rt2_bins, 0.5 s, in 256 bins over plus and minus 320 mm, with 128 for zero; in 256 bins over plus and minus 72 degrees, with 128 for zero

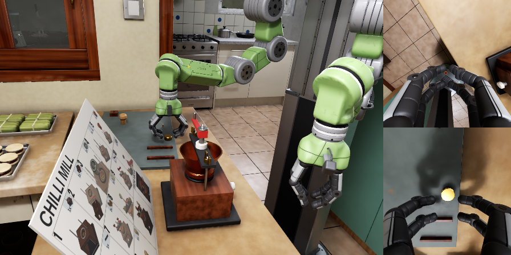R 472 -218 35, 0 0 -100, -91 42 0, 38, tips 18 -27 131, 18 27 131, -18 27 131, -18 -27 131. L 435 328 117, 0 0 -100, 59 -81 0, 4, tips 18 10 147, 18 -10 147, -18 -10 147, -18 10 147. Base. Camera 935 569 490, -53 -74 -42, -82 57 5

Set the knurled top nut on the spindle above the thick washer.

0 127 128 124 128 128 128 179 128 128 128 128 128 128 128 128 128 128 128 128 128 128 128 128 128 128 248 128 128 128 128 128 128 128 128 128 128 128 128 128 128 128
